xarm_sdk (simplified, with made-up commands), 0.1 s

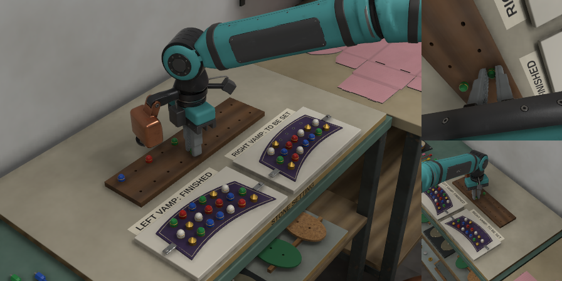R 558 398 845, 0 0 -100, -100 -8 0, 13. Camera -405 901 1648, 70 -40 -59, -51 -86 -3
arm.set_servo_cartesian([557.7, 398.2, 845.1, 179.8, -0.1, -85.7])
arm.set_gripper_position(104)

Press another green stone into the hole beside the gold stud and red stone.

arm.set_servo_cartesian([556.9, 396.4, 863.6, 179.9, 0.0, -85.7])
arm.set_gripper_position(0)
